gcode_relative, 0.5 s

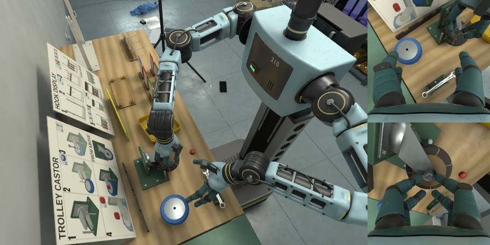R 493 62 904, -5 7 -100, -86 -51 0, 21, tips 19 -19 130, 19 19 131, -19 13 129, -19 -14 129. L 449 207 964, 54 -35 -77, -55 -83 0, 112, tips 19 66 132, 19 -66 131, -19 -66 131, -19 66 131. Base. Camera 596 440 1672, -23 -54 -81, -93 38 1

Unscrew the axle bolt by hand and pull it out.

T1 G91 G1 X5.4 Y2.4 Z0.4 A-0.1 B0.2 C-18.4 S21.7
T1 M100 (thumb) 0.0 0.9 1.0
T1 M100 (index) 0.0 -1.9 0.4
T1 M100 (middle) 0.0 2.6 0.7
T1 M100 (ring) 0.0 -1.2 0.3
T2 G91 G1 X0.0 Y0.0 Z0.0 A0.0 B0.0 C0.0 S111.5
